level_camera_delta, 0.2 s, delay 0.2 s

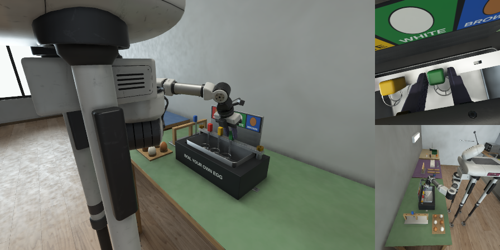R 203 317 753, 31 92 26, 63 0 -78, 32. Base. Camera 1275, 0 33 94, 100 1 0

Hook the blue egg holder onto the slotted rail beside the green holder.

R494483495500500500500 B500500500
